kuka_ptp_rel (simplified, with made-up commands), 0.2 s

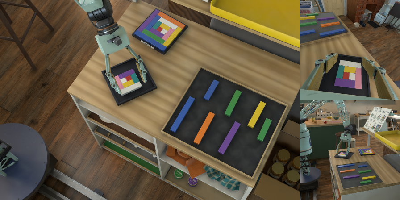R joints 32 55 107 109 -47 -25, 533 -590 840, -38 -57 -73, -83 55 0, 106. Torso joints 151. Base. Camera -67 -1173 2293, 35 29 -89, 51 -86 -8

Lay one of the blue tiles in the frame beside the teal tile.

PTP_REL {A1 1.32, A2 -0.89, A3 -1.91, A4 -1.56, A5 0.63, A6 -4.25}
GRIP(111.4)
